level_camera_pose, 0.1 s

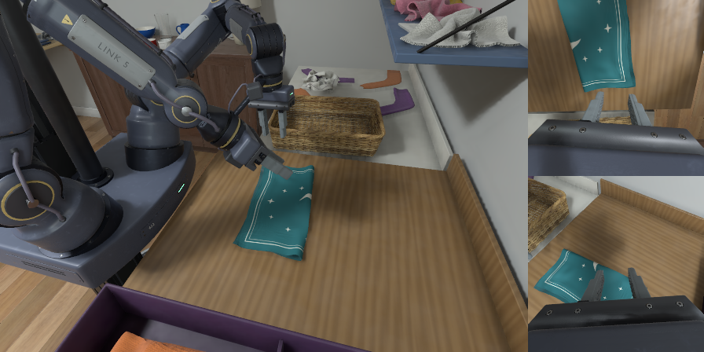R 21 346 461, 71 70 12, 28 -13 -95, 40. L 12 383 667, 7 100 -6, -90 9 43, 41. Base. Camera 515, -3 62 78, 100 4 0
R505587365571570512528487405040 L503596417507600494410509543041 B500500500

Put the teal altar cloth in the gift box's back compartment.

R504592369557582508518497402040
